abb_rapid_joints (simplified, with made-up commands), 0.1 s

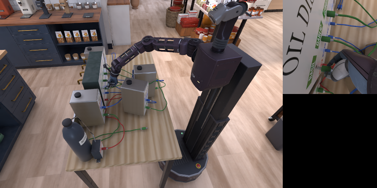R joints 83 45 -110 62 93 -46 148, 638 -301 1036, 63 50 -60, -26 -60 -76, 6, tips 11 27 104, 14 52 106, 5 38 52, -8 36 47, -19 36 43. Torso joints 849. Base. Camera 600 585 1830, -17 -68 -71, -97 25 0
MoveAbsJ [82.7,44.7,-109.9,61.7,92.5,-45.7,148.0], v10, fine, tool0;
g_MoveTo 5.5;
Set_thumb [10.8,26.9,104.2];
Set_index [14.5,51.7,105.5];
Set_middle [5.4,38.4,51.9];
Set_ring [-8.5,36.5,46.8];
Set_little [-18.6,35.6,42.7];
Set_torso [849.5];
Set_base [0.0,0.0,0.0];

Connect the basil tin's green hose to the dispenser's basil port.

MoveAbsJ [82.2,44.1,-109.4,59.9,93.3,-45.8,146.6], v80, fine, tool0;
g_MoveTo 0.0;
Set_thumb [14.2,40.4,100.2];
Set_index [15.8,37.1,100.4];
Set_ring [-8.6,36.6,46.7];
Set_little [-18.3,35.6,42.8];
Set_base [-0.1,-0.1,0.0];
